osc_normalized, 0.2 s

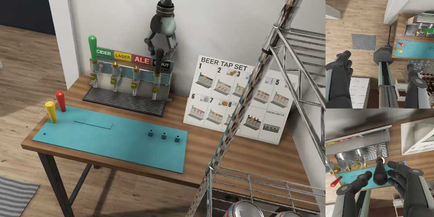R 649 -454 278, -1 0 -100, -13 -99 0, 36, tips 0 -28 145, 23 26 146, 0 27 146, -23 26 146. L 537 144 543, 0 0 -100, 0 -100 0, 126, tips 0 76 145, 23 -74 147, 0 -74 147, -23 -74 147. Base. Camera -111 -552 671, 75 5 -66, 17 -98 12

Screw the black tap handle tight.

[-0.001, 0.002, -0.002, 0.002, 0.001, -0.026, 0.57, 0.000, 0.000, 0.000, 0.000, -0.001, 0.000, 0.000, -0.001, 0.000, 0.000, -0.001, 0.000, 0.000, 0.000, 0.000, 0.000, 0.000, 0.000, -1.00, 0.000, 0.000, 0.000, 0.000, 0.000, 0.000, 0.000, 0.000, 0.000, 0.000, 0.000, 0.000, 0.000, 0.000, 0.000]
